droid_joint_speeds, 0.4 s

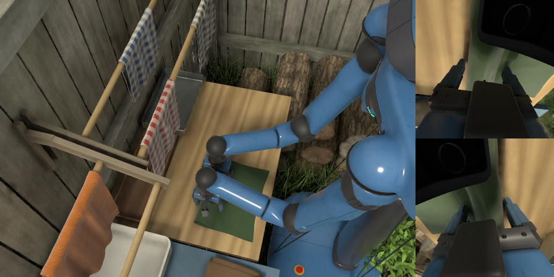R joints -29 22 76 0 -97 -61, 509 20 24, 1 0 -100, 100 0 1, 86. L joints -9 12 89 0 -101 -81, 508 146 24, 0 0 -100, -100 0 0, 86. Torso joints 704. Base. Camera 289 687 1423, 19 -50 -85, -96 -28 -5

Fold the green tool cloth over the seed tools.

[0.00, 0.01, -0.06, 0.01, 0.04, 0.00, 0.08, 0.00, 0.01, -0.06, 0.00, 0.03, 0.00, 0.09, 0.000, 0.000, 0.000, 0.000]
